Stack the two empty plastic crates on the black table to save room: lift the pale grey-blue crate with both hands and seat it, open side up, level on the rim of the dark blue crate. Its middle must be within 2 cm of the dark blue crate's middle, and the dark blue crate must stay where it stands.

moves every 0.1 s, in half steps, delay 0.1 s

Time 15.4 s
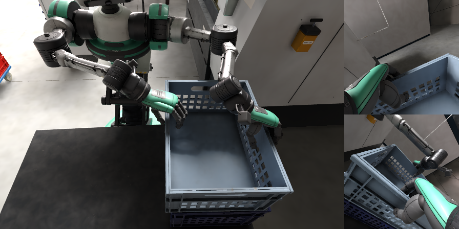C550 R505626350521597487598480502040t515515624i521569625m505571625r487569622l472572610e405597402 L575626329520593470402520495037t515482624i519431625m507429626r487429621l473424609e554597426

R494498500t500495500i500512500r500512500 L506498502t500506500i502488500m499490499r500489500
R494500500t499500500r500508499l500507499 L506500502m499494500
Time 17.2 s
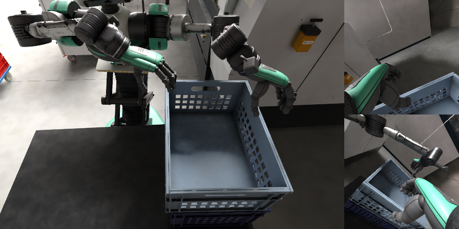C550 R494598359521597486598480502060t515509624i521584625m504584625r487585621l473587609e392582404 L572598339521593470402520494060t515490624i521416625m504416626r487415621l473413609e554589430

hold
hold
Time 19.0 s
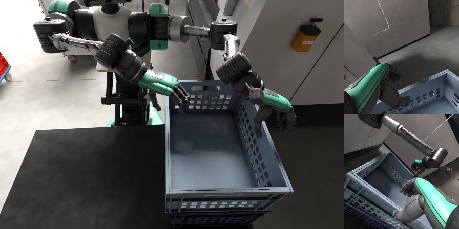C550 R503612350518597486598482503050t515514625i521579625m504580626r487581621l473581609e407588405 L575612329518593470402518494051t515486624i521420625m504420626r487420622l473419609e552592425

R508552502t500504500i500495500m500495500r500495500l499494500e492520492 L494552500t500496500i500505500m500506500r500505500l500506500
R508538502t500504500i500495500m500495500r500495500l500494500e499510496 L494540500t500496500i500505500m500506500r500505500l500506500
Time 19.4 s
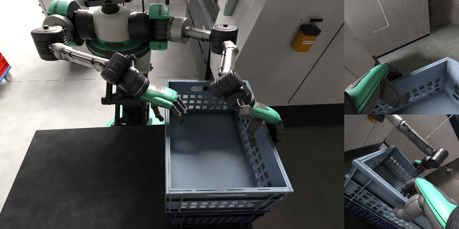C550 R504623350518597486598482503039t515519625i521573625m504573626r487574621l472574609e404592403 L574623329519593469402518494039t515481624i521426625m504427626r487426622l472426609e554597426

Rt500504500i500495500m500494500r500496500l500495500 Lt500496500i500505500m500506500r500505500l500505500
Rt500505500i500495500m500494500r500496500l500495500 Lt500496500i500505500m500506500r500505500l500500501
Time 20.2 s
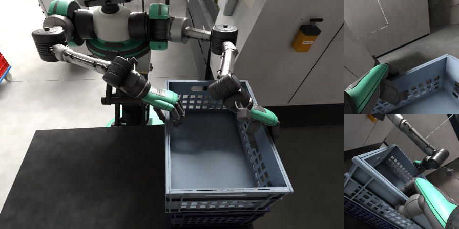C550 R504625351519597486598482503017t515529625i521562625m504560626r487565621l472562609e404593402 L573625329518593469402518494019t515473624i521437625m504441626r487437622l472430609e554597426

Ri500495500m500494500r500496500l500495500 Lt499496500i500505500m500502499r500505500
Ri500495500m500495500r500496500l500495500 Lt499496500i500506500m500501499r500505500
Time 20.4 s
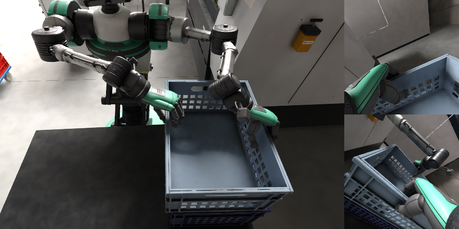C550 R504625350518597486598482503012t515530625i521558626m504555626r487562621l472558609e404593402 L573625329518593469402518494012t516470624i521441626m504444626r487441622l472430609e554597426

R500496500i500494500r500496500l500496500 L498498501t500495500i500506500r500505500
R498488501t501506499i500498499m500499499r500493500l500495500 L498488501t500495500i500501500r500505500
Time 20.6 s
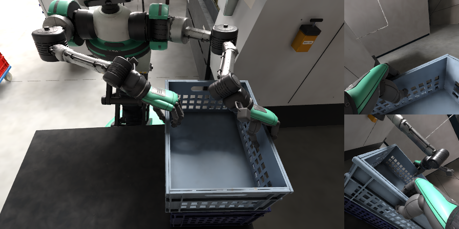C550 R504625351518597486598482503010t515528624i521555626m504552626r487559621l472555609e404593402 L573625329518593469402518494008t515467624i521443626m504445626r487444622l472430609e554597426

R501478502t502518495i499493496m500496497r500490500l500496500 L498478499t500495500
R512478503t503533487i499487492m501493495 L508476500t501494498i500508498m500502499r500505500
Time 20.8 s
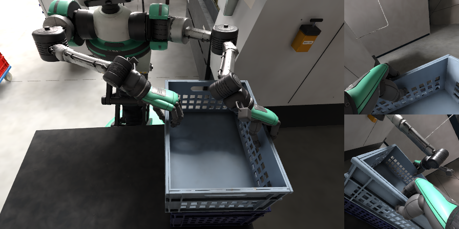C550 R505625350518597486598482503009t515528624i521553626m504551626r487557621l472554609e404593403 L574625329518593469402517494006t515465624i521444627m504445625r487446622l472430609e554597426

R524486504t505541481i499483491m501491495 L520482501t503479491i499516494m501506497r501505498l500501500
R528490505t504538481i499487493l501498499 L522488502t505467482i498526488m501510495r502508496l501502500e503492505
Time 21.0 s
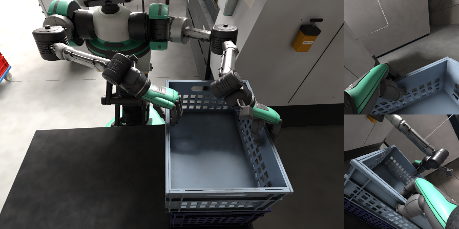C550 R505622350518597486598482503001t516532624i521548622m504548624r487550622l472551609e406592403 L574622329518593469402517494005t515464625i521443627m504445625r487446623l472430609e554597426

R521490506t504538481i498486493m500491496r501494497l501497499 L515490504498502499500t505462479i498527487m501510495r502509496e503492505
R511490505501502498500i500484492m501490495 L503490505l501502500
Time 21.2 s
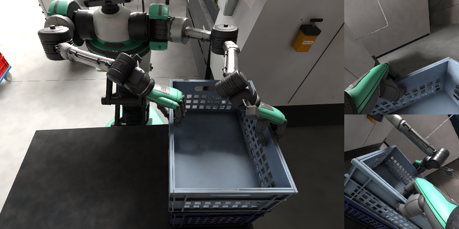C550 R508622351518597486598482503000t516533624i520548623m505548624r487550622l473551609e410592404 L577622329518593469402517494001t515463624i521446626m505447624r487448623l472430609e554596426

Rl500498499 Li498522489r501508496l500502500
R501490502t504539480i499485492m503491495l500498499 L493490502r502509496
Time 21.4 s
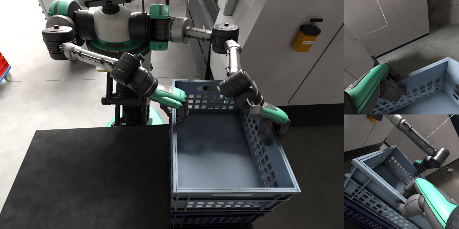C550 R509622351518597486598483503000t516533624i520547623m502548624r487548621l473551609e411593405 L579622329517593469401516495000t515462624i521447625m505448624r487448623l472431609e555596427

L495492503l500502500
hold
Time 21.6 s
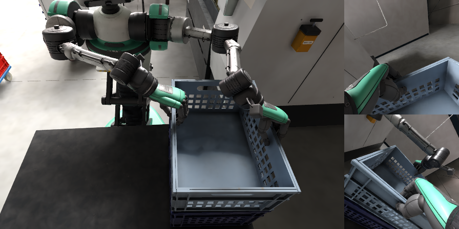C550 R509622351518597487598482502000t516533624i520547623m502547624r487548621l472550609e412593405 L578622329517593469401516496000t515462624i521447625m505448624r487448623l472432609e555596427

Li498522490l501502500
R499492502 L495496505
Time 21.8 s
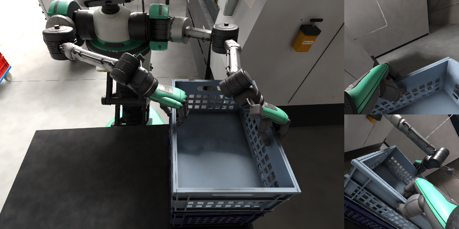C550 R509622351518597487598482503000t516533624i520547623m502547624r487548621l472550609e412593405 L579622329517594469401516496000t515462624i521447625m505448624r488448623l472433609e555596427

R499494502t503531487i499489494m502493496r501496498 L493498504t503471486i499517493m500507497r501507497l500502500
Rt501511497i500496498m501498499r500499500l500499500 L493500502t501490497i499507498m500502499r500502499l499500500
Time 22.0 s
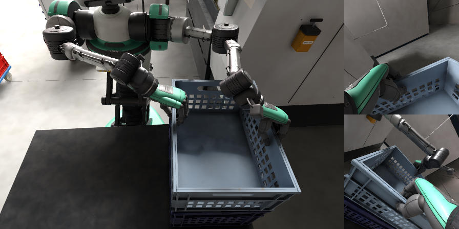C550 R509622351518597487598482503000t516533624i520547623m502547624r487548621l472550609e412593405 L579622329517594469401516496000t516462624i521447626m505448624r488448623l473434609e555596427

R500496500t500499500i500501500m500501500r500501500l500501500 L495500503t500501500i501501500m500499500r500499500l500498500
Rt500499500i500502500r500502500 L495502503t501501500i503500500r500499500l500497500
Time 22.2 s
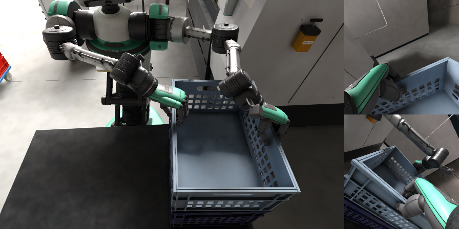C550 R509622351518597486598482503000t516532624i521547623m502547624r487548622l472550609e412593405 L578622329517593469401516496001t515462624i517446626m505448624r487448623l472435609e555596427

Rt500499499i500502500m499502500r500502500 Lt500501500i501500499m500498500r500498500l500496500
Rt500500499i500503500m499503500r500503500l500503500 Lt500502500i500500499m500498500r500498500l500496500
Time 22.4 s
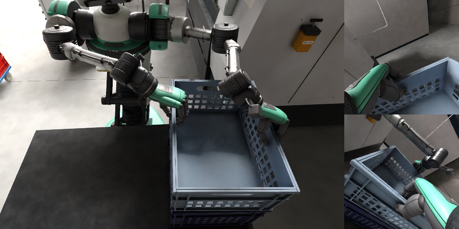C550 R509622351518597486598482502004t516529625i521548623m502548624r487549621l472551609e412593405 L578622329517593468402517495004t515464624i521443627m505446625r487447623l472433609e555596427

Rt500497499i500507501m499508500r500507500l500507500 Lt500505500i500495499m500493500r500491500l500494500
Rt499493500i500515502m500516501r500513500l499515500 L502500501t500511500i500487499m500487500r501489499l501490500
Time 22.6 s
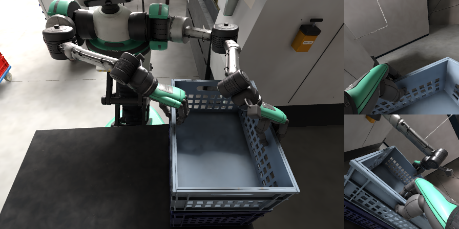C550 R509622351518597486598482502006t516528624i521549623m502549624r487551622l472552609e412593405 L578623329518593468402517495005t515465624i521443626m505445625r487446623l472431609e555596427

R498498501t499487500i500520502m501520501r499516500l499518500 Lt500515500i500481498m499483500r501486499l501486500
Rt499485501i500522502m501517501r500521501l500521500 Lt500517501i500482500m499482501r500486499l500484500
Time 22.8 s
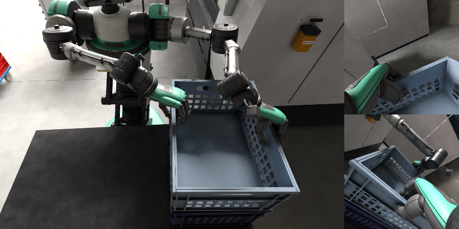C550 R509622351519597486598482502015t516526624i521555624m501556624r487556621l472558609e412593405 L578623329518593468402517495015t515469624i521439625m505440625r488439623l472426609e555596427

R496500501t500484501i500521501m502517501r501521500l499519501 Lt500518500i500483500m499482500r500483500l500486499
R496500501t500490500m501515500l501513500 L504498501t500512500i500490501m500488500l501493499
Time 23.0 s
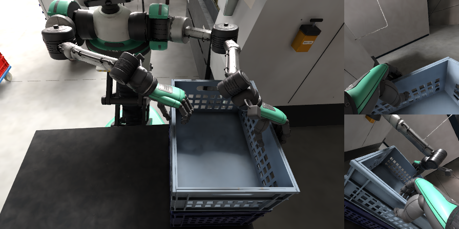C550 R509622351519597486598482502038t515517624i521569625m502569625r486568622l472571609e411593405 L578623329518593468402517495037t515479624i521426624m504428625r488431622l472415610e555597427

R496500501t500497500i500508500m501511500r501509499 Lm500493500r500489500l500497499
R496498501r500504500l501504499 L506498502t500502500l500501500
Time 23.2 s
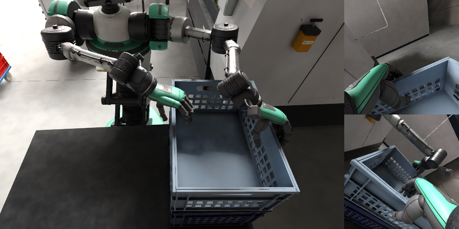C550 R509622351518597486598482502057t515508625i521581626m503579625r487581622l471583610e411593405 L579623329518593469402517495056t515489624i521417625m504418625r488421622l472409608e555597427

R494498500 Ll500502501
R494498500 L504500501l500503501
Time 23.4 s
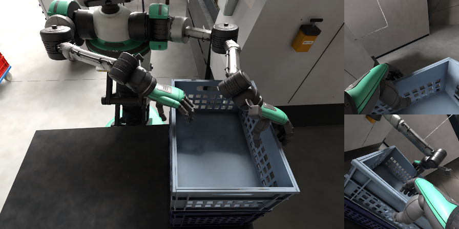C550 R508622351518597486598482502060t515508625i521584626m503584625r488584621l473584609e410593404 L579623329518593469402517495060t515491624i521416625m504416625r488416622l472409609e555597427

R494496500 L504498499l499499500
R494486500 L506486500
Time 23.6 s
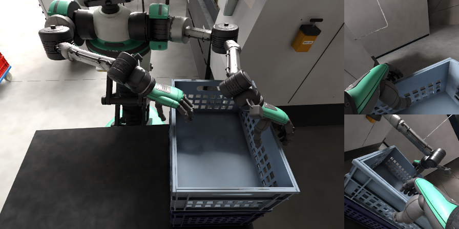C550 R508622351518597486598482502060t515509625i521584626m504584625r487585622l472586609e409592404 L579623329518593468402517495060t515491624i521416625m504416625r488415622l473411609e555597427

R494472500 L506470500
R496452501498500499500 L504452501
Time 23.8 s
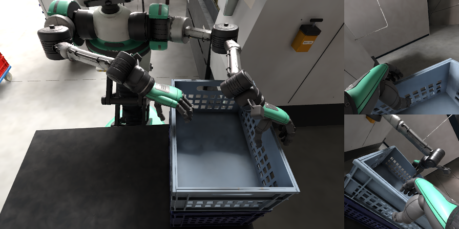C550 R507621351518597486598482502060t515509625i521584626m504584625r487585622l472587609e409592404 L580622329518593469402517495060t515491624i521416625m504416625r488415622l472411609e555596427

R497434503497500497500 L499436504
R491424512490500491500e468462502 L494424509e493488496
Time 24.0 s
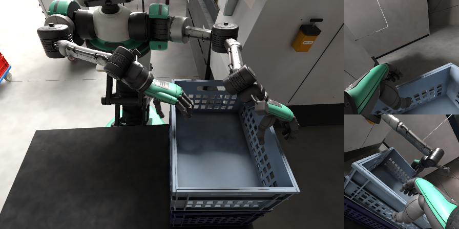C550 R507616351519597486598481502060t515509625i521584626m504584625r487585622l472587609e409590405 L581617329518593469402517495060t515491624i521416625m504416625r488415622l472410609e554595427

R480424522484500483500e425458493 L489422518e493472502
R467432533482500483500 L481430532e502466517
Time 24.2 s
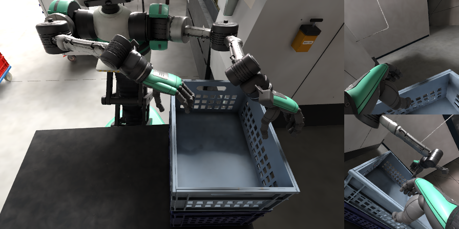C550 R506609352521596483598479502060t515509625i521584626m504584625r487585622l472587609e407587405 L580610330518593468402517495060t515491624i521416625m504416625r488415622l472410609e553594426

R458446541485500486500 L472442542
R464454536490500491500 L476456537
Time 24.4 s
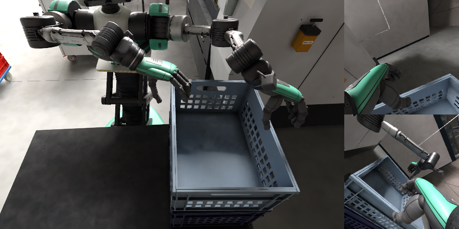C550 R503602354527593476596473504060t515509625i521584626m504584625r487585622l472587609e397582404 L579602333518593468402517495060t515491624i521416625m504416625r488415622l472410609e553590427

R476472527 L486472529
R490486514501498498500 L494486515
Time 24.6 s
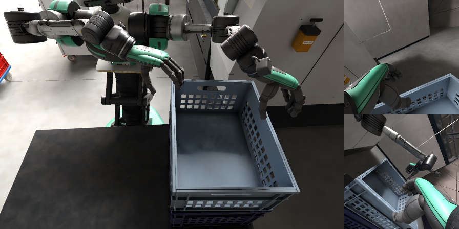C550 R499596358531591472595469505060t515509625i521584626m504584625r487585622l472587609e389579404 L576597337518593468402518495060t515491624i521416625m504416625r488415622l472410609e554589430

L499496504
hold
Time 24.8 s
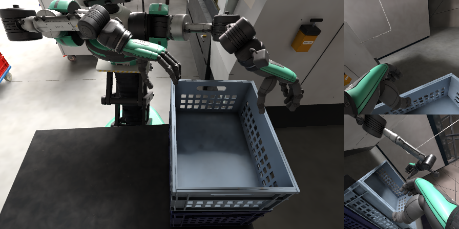C550 R498594360531591472595469505060t515509625i521584626m504584625r487585622l472587609e386578405 L575595339518593468402518495060t515491624i521416625m504416625r488415622l472410609e555588431

hold
hold
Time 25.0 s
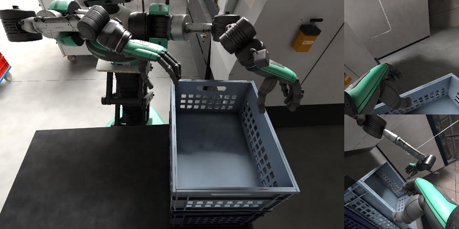C550 R498595360532591472595468506060t515509625i521584626m504584625r487585622l472587609e386579405 L575595339518593468402517495060t515491624i521416625m504416625r488415622l472410609e555588431

hold
hold
